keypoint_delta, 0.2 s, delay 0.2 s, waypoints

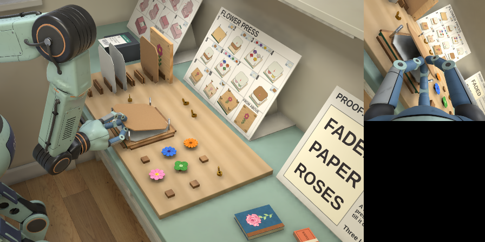R -156 757 1018, 61 13 78, 74 -43 -51, 1, tips 0 -7 146, 8 5 147, -7 3 145. Base. Camera 1632, 2 59 81, 100 -3 0

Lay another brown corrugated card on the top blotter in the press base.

R500492503495543489490546497t500508496i488492493m509497495 B499500500
